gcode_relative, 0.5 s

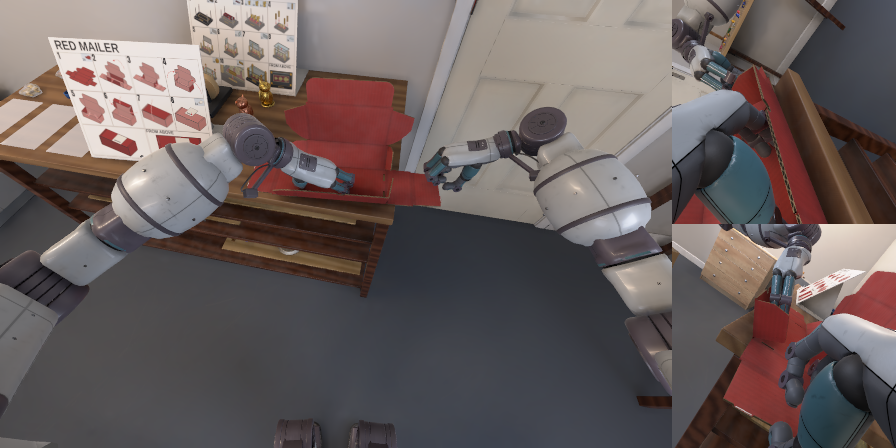R 705 -252 798, 3 34 -94, 7 94 34, 10, tips 24 23 134, 29 54 113, 8 54 93. L 682 51 800, 41 -8 -91, 10 99 -4, 102, tips 15 2 153, 28 -123 154, 6 -119 154. Base. Camera 212 2 1346, 54 2 -84, 3 -100 0

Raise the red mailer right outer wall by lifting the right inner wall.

T1 G91 G1 X-4.5 Y6.5 Z-27.0 A0.0 B-0.1 C-0.5 S6.3
T1 M100 (index) 0.4 -6.6 -13.0
T2 G91 G1 X0.0 Y0.0 Z0.0 A0.0 B0.0 C0.0 S102.8
